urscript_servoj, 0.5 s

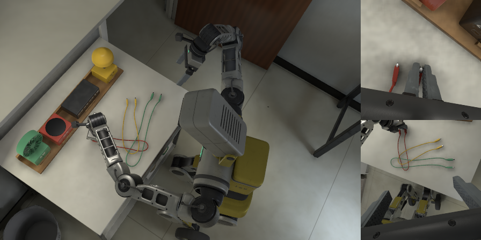R joints 81 79 -23 130 -57 107 -130, 277 -266 351, 34 31 -89, 25 -94 -23, 110. L joints 69 -3 -71 50 57 -78 55, 576 -43 19, 21 -13 -97, 9 -99 15, 8. Torso joints 330. Base. Camera 214 473 1516, 0 -42 -91, -96 -27 12
servoj([1.4140, 1.3774, -0.3981, 2.2617, -0.9954, 1.8694, -2.2704]) # right
rq_move(0) # right
servoj([1.2081, -0.0499, -1.2311, 0.8694, 0.9919, -1.3588, 0.9593]) # left
rq_move(237) # left
set_torso([0.330])
set_base([0.000, 0.000, 0.0000])

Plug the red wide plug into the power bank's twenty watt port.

servoj([1.3875, 1.3994, -0.3960, 2.2696, -0.9940, 1.8465, -2.2949]) # right
servoj([1.2696, -0.0273, -1.2362, 0.9268, 1.0413, -1.4147, 0.9895]) # left
rq_move(255) # left
set_base([0.000, 0.000, -0.0003])
